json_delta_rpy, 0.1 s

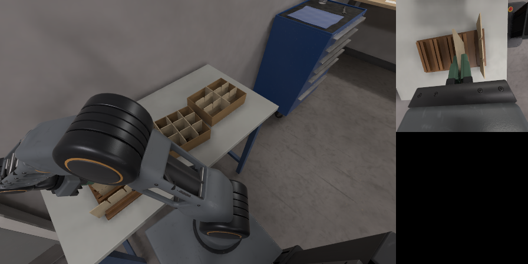R 387 251 161, 6 -52 -86, -99 -12 0, 4. Base. Camera 0 122 698, 49 -36 -79, -59 -81 0

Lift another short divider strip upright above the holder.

{"arm": {"grip": 0.24}}
